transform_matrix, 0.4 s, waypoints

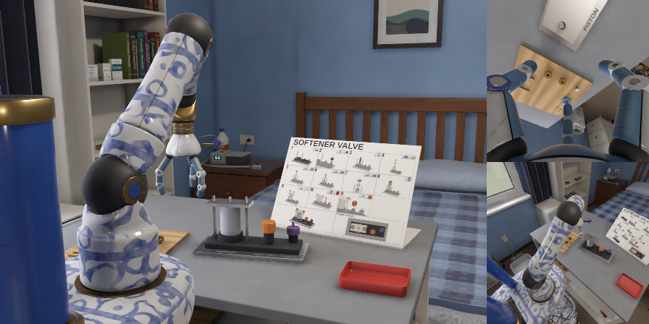R 525 145 183, 0 1 -100, -98 -18 0, 104, tips 0 -60 147, 52 30 147, -52 30 147. Base. Camera -643 -573 510, 89 42 -19, 42 -91 -2
matrix: 0.181 -0.984 0.003 0.525 -0.984 -0.181 0.008 0.145 -0.007 -0.005 -1.000 0.183; gripper: 0.104; thumb: 0.000 -0.060 0.147; index: 0.052 0.030 0.147; middle: -0.052 0.030 0.147
base: 0.000 0.000 0.000

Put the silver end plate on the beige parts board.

matrix: 0.180 -0.984 -0.001 0.578 -0.984 -0.180 0.004 0.043 -0.004 0.000 -1.000 0.178; gripper: 0.106; thumb: 0.000 -0.061 0.147; index: 0.053 0.030 0.147; middle: -0.053 0.030 0.147
